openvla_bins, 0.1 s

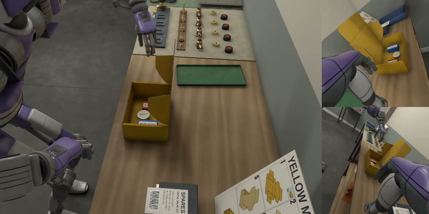R -222 148 711, 6 57 82, 39 -77 51, 62, tips 15 9 124, 21 86 125, 4 85 125, -13 86 121. L -61 -237 1148, 4 77 64, -44 -56 70, 72, tips 15 -3 124, 24 -90 125, 7 -90 126, -10 -40 66. Base. Camera 813, 1 -70 -71

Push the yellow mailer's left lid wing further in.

130 121 138 126 134 136 137 128 129 128 128 127 128 128 127 128 128 127 128 129 129 128 127 128 128 177 128 126 128 128 129 128 128 128 128 128 128 128 128 128 128
